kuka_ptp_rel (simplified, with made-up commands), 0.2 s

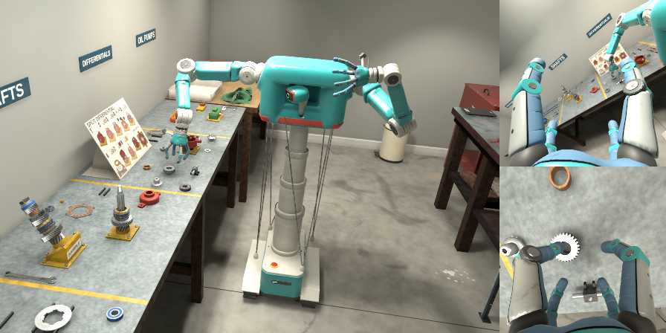R joints -5 90 -28 107 67 -58 -97, 289 -581 75, 7 -17 -98, -52 83 -18, 72, tips 0 -43 123, 43 0 123, 0 43 123, -44 0 123. L joints 54 41 -3 108 -66 71 -104, 417 116 566, 2 -99 -14, -99 -4 12, 126, tips 0 73 123, 73 0 123, 0 -73 123, -73 0 123. Torso joints 559. Base. Camera 2129 -12 957, -90 -10 -43, -14 99 6

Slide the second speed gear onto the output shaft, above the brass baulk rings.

R: PTP_REL {A1 4.04, A2 -3.02, A3 -1.92, A4 4.00, A5 -9.67, A6 -6.09, A7 5.15}
R: GRIP(72.5)
